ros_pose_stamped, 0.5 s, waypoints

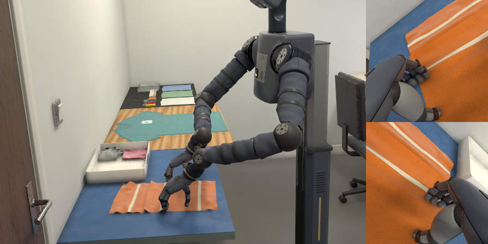R 492 45 23, 0 0 -100, 98 -20 0, 58, tips 15 10 124, 21 84 125, 4 83 126, -13 84 122, -28 86 109. L 532 241 22, -1 -13 -99, -98 20 -1, 58, tips 15 -10 124, 21 -83 126, 4 -83 125, -13 -84 122, -27 -86 109. Base. Camera 700 1752 748, -13 -96 -26, -99 15 -6
right_pose: {position: {x: 0.4916, y: 0.0449, z: 0.0227}, orientation: {x: 0.774, y: 0.633, z: 0.002, w: 0.001}}
right_gripper: {position: 0.0582}
right_thumb: {thumb_x: 0.0148, thumb_y: 0.0100, thumb_z: 0.1241}
right_index: {index_x: 0.0206, index_y: 0.0835, index_z: 0.1253}
right_middle: {middle_x: 0.0041, middle_y: 0.0829, middle_z: 0.1256}
right_ring: {ring_x: -0.0127, ring_y: 0.0835, ring_z: 0.1218}
right_little: {little_x: -0.0276, little_y: 0.0856, little_z: 0.1091}
left_pose: {position: {x: 0.5324, y: 0.2412, z: 0.0224}, orientation: {x: 0.631, y: -0.773, z: 0.047, w: 0.046}}
left_gripper: {position: 0.0578}
left_thumb: {thumb_x: 0.0148, thumb_y: -0.0104, thumb_z: 0.1243}
left_index: {index_x: 0.0211, index_y: -0.0832, index_z: 0.1257}
left_middle: {middle_x: 0.0040, middle_y: -0.0834, middle_z: 0.1252}
left_ring: {ring_x: -0.0128, ring_y: -0.0838, ring_z: 0.1218}
left_little: {little_x: -0.0273, little_y: -0.0858, little_z: 0.1094}
base: {forward: 0.0000, left: 0.0000, turn_left: 0.000}

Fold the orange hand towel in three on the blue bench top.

right_pose: {position: {x: 0.4915, y: 0.0450, z: 0.0135}, orientation: {x: 0.774, y: 0.633, z: 0.003, w: 0.001}}
right_thumb: {thumb_x: 0.0149, thumb_y: 0.0107, thumb_z: 0.1241}
right_index: {index_x: 0.0206, index_y: 0.0837, index_z: 0.1253}
right_middle: {middle_x: 0.0041, middle_y: 0.0831, middle_z: 0.1256}
right_ring: {ring_x: -0.0126, ring_y: 0.0835, ring_z: 0.1218}
right_little: {little_x: -0.0278, little_y: 0.0858, little_z: 0.1092}
left_pose: {position: {x: 0.5315, y: 0.2414, z: 0.0130}, orientation: {x: 0.632, y: -0.773, z: 0.043, w: 0.045}}
left_thumb: {thumb_x: 0.0149, thumb_y: -0.0098, thumb_z: 0.1243}
left_index: {index_x: 0.0211, index_y: -0.0838, index_z: 0.1256}
left_middle: {middle_x: 0.0041, middle_y: -0.0829, middle_z: 0.1251}
left_ring: {ring_x: -0.0127, ring_y: -0.0839, ring_z: 0.1218}
left_little: {little_x: -0.0272, little_y: -0.0858, little_z: 0.1094}
